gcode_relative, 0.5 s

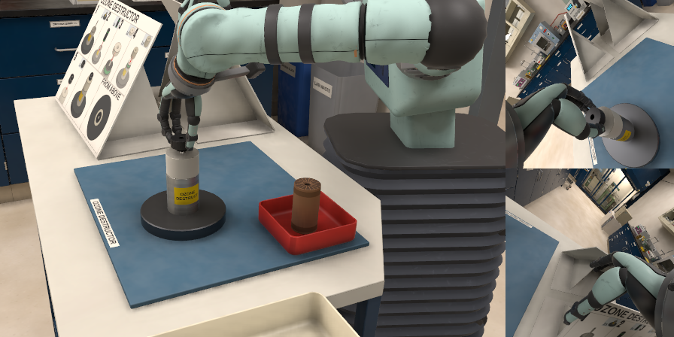R 468 31 1114, 0 0 -100, 100 0 0, 81, tips 13 -10 103, 18 89 104, 3 90 105. L 507 358 1010, 0 0 -100, -57 82 0, 27, tips 12 -18 104, 18 -57 105, 3 -57 105. Base. Camera 456 1151 1341, -7 -90 -43, -100 6 3

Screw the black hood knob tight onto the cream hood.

T2 G91 G1 X-2.5 Y0.3 Z-0.4 A0.4 B-0.3 C-44.2 S11.5
T2 M100 (thumb) -0.3 -1.0 -1.0
T2 M100 (index) 0.0 1.0 0.0
T2 M100 (middle) 0.0 1.0 0.0
